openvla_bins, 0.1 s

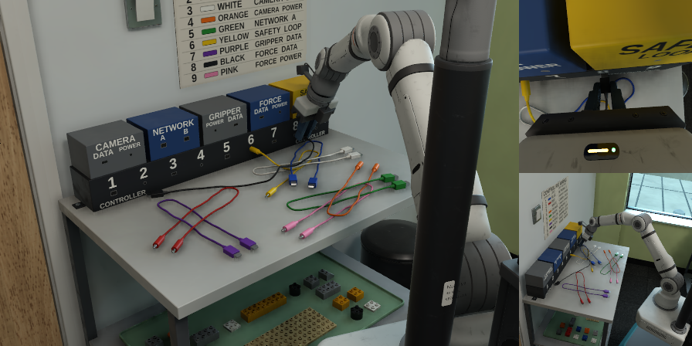R 114 -102 1504, -26 68 69, 78 -27 56, 17. Camera 574, -2 -91 -42

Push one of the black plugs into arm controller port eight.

127 128 129 128 128 128 0
